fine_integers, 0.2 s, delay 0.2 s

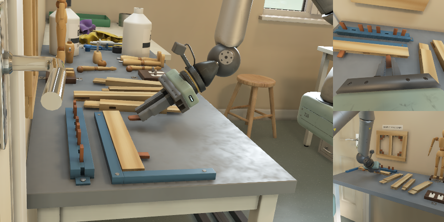R 600 8 819, 81 0 -58, 11 -98 15, 15. Camera 799 856 1121, -27 -91 -32, -96 26 9
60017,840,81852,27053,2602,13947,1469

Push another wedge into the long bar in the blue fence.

60657,788,80156,27851,24,14525,0
